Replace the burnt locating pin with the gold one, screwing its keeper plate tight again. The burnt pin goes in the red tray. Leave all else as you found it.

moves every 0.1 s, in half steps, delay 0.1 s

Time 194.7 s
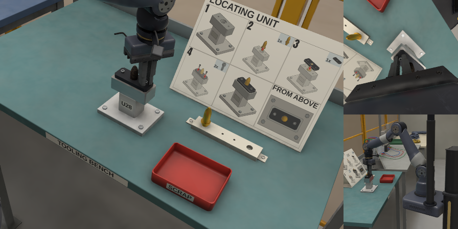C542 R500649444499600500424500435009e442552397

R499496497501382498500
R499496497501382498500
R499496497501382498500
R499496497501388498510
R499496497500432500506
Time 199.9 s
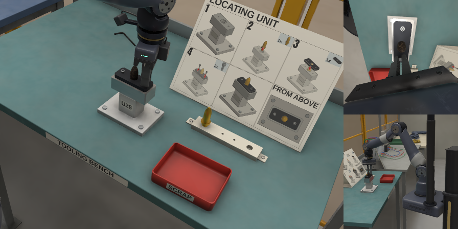C542 R500649444500600500498500600008e442552397

R499498497501382498500
R499498497500382500500
R499498497500380500500
R499498497500380500500
R499498497500382500500
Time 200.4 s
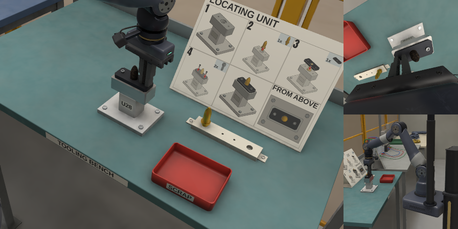C542 R500649444500600500408500540008e442552397

R499498497500382500500
R499498497500382500500
R499498497500382500500
R499498497500382500500
R499498497500380500500
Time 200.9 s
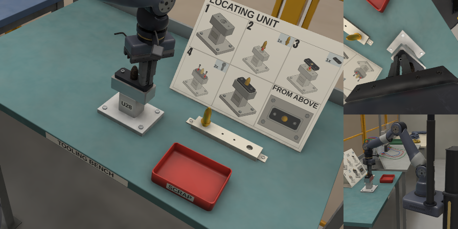C542 R500649444500600500431500427008e442552397

R499498497500380500500
R499498497502380501500
R499498497502380501500
R499498497501390498510
R499498497501430498506
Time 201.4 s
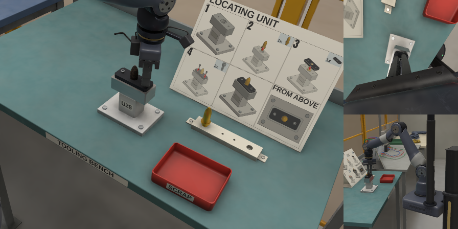C542 R500648444500600500525500403008e442552397

hold
hold
R498498499500508500500
R498498499500550500500
R499498497500594500500
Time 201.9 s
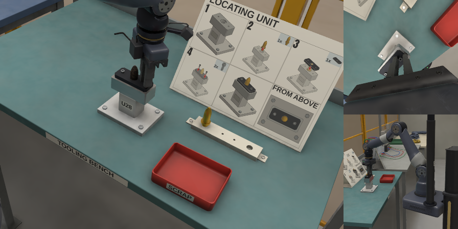C542 R500648444500600500529500404014e442552397

R499498497500614500500
R499498497500618500500
R498500499500620500500
R498500499500618500500
R498498499500618500500
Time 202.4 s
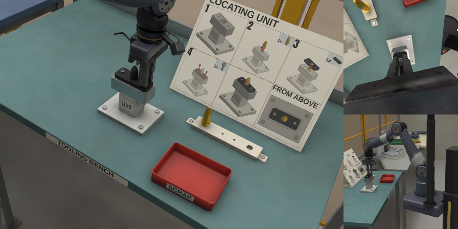C542 R500648444500600500428500431014e442552397

R499498497500620500500
R499498497500620500500
R499498497500618500500
R498498499500618500500
R498500499500620500500
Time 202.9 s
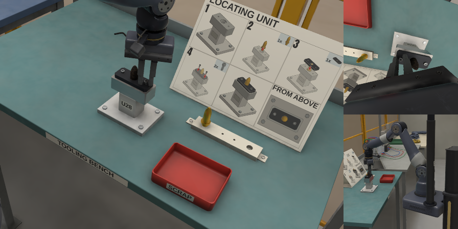C542 R500648444500600500407500536014e442552397

R501500498500618500500
R501498498500620500500
R499498497502618501500
R498498499502618501500
R498498499500620500500
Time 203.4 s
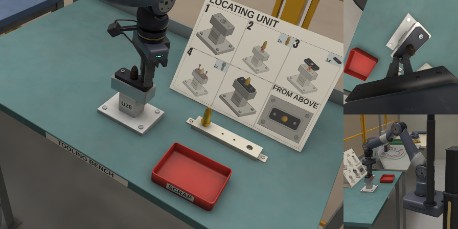C542 R500648444500600500492500600014e442552397

R498500499500618500500
R499500497500618500500
R499498497500618500500
R499498497500618500500
R498498499500620500500
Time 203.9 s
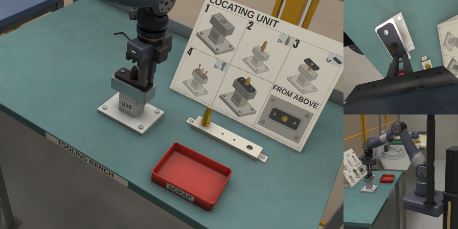C542 R500648444500600500580500560014e442552397

R498498499500618500500
R499498497500618500500
R499498497500620500500
R499500497500610500485
R498500499500570500500
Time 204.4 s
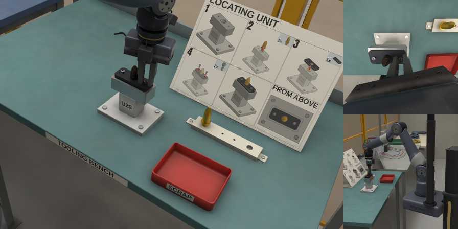C542 R500648444500600500584500446012e442552397

hold
hold
R501498498500500500500
hold
hold
R501498498501450498500
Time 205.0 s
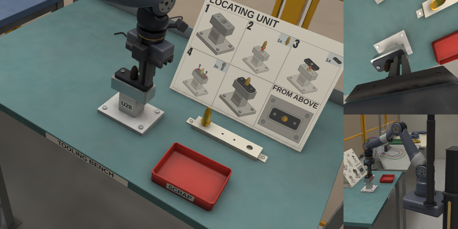C542 R500648444500600500580500440008e442552397

R499498497501400498500
R499498497500380500500
R498498499500382500500
R498498499500382500500
R498498499500382500500
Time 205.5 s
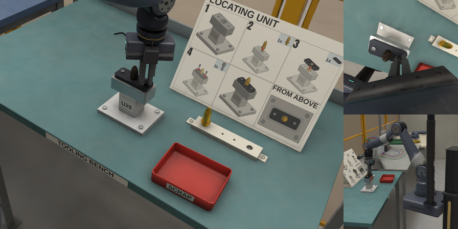C542 R500648444500600500593500536008e442552397

R498498499502382501500
R498498499502380501500
R498498499500382500500
R499498497500382500500
R499498497500382500500
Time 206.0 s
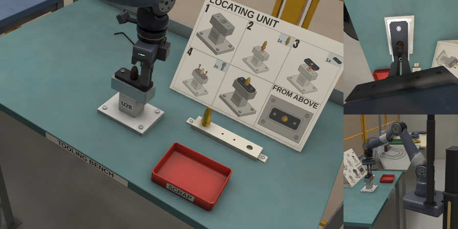C542 R500648444500600500509500600008e442552397

R499498497500382500500
R499498497500382500500
R499498497500380500500
R499498497500380500500
R499498497500382500500
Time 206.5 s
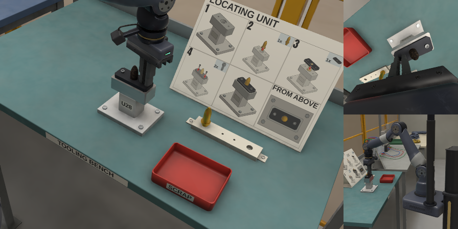C542 R500648444500600500409500541008e442552397

R499498497500382500500
R499498497502380501500
R499498497502382501500
R499498497500382500500
R499498497501382498500
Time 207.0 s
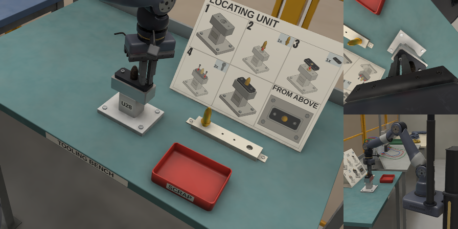C542 R500648444500600500417500443008e442552397

R499498497501382498500
R499498497500382500500
R499498497500382500500
R499498497501380498500
R499498497501390498510
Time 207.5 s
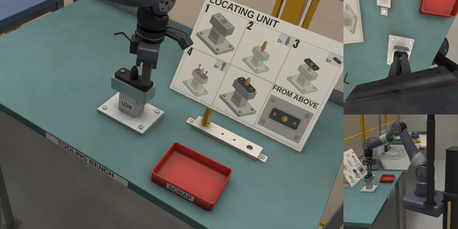C542 R500648444500600500525500403009e442552397

R501498498500432500507
R499498497500476500500
hold
R498498499500510500500
R500498500500550500500
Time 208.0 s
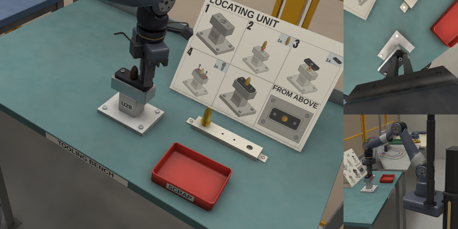C542 R500648444500600500542500409015e442552397

R499498497500594500500
R499500497500616500500
R498500499500618500500
R498498499500618500500
R499498497500618500500
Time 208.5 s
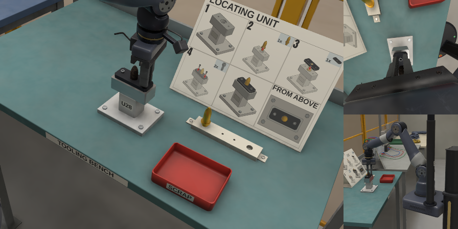C542 R500648444500600500436500423015e442552397

R499498497500620500500
R499500497500620500500
R498500499500620500500
R498498499500618500500
R498498499499618502500
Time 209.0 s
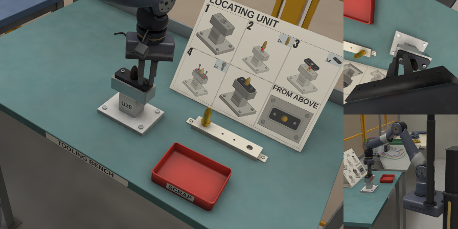C542 R500648444500600500403500525015e442552397

R499498497499620502500
R499500497500620500500
R499500497500618500500
R498498499500618500500
R501498498500618500500
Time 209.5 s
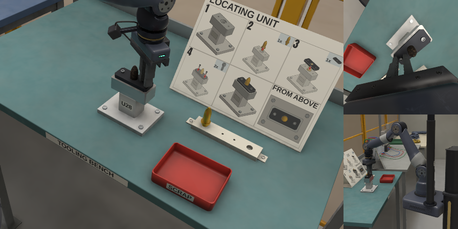C542 R500648444500600500470500595015e442552397

R499498497500618500500
R499500497500618500500
R498500499500620500500
R498498499500620500500
R498498499500620500500
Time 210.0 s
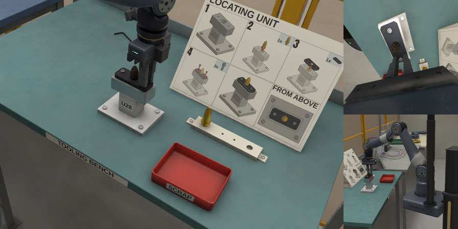C542 R500648444500600500573500568015e442552397

R499498497500618500500
R499500497500618500500
R499500497500618500500
R498498499500620500500
R498498499500612500485
